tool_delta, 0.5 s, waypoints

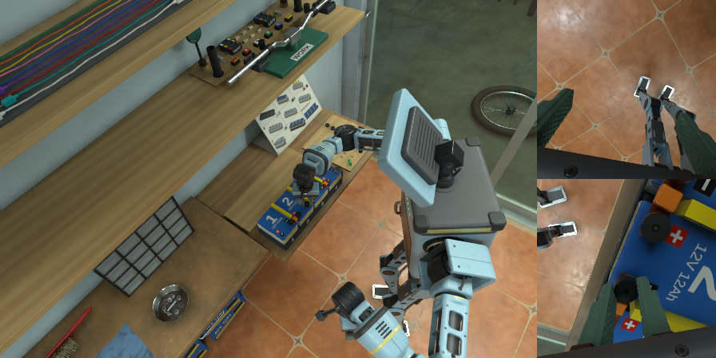R -19 1347 874, 0 100 -1, -100 0 8, 22. L 80 1244 341, 0 100 0, -5 0 100, 104. Base. Camera 1474, -11 79 60, 99 14 0

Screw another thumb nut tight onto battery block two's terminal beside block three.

R498500498500500505515 L500500500500501501500 B500500500
